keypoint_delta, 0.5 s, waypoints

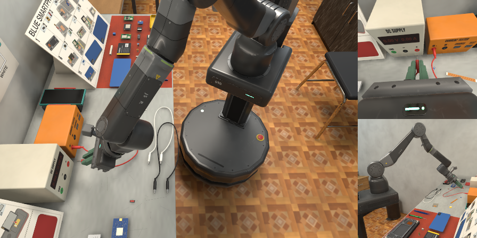R -264 675 294, -74 67 -2, -3 0 100, 8. Base. Camera 751, 2 83 55, 100 -2 0

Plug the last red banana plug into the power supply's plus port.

R492507500499500507500500491 B500500500
